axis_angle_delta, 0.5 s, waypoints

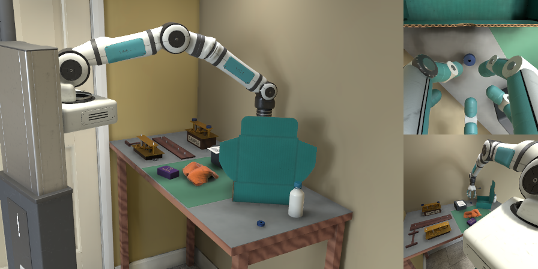R 674 -339 101, 0 1 -100, 25 97 1, 43, tips 0 -30 146, 28 -9 146, 17 24 146, -17 24 146, -47 -16 147. Camera -653 -1302 663, 69 67 -29, 70 -71 2

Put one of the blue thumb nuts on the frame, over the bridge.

position: 0.0 0.1 -3.5; rotation: -0.52 -0.75 -0.41 0.2; gripper: 4.2; thumb: 0.0 0.2 -0.1; index: -0.2 0.1 -0.1; middle: -0.1 -0.2 -0.1; ring: 0.1 -0.2 -0.1; little: 1.7 0.6 -0.1
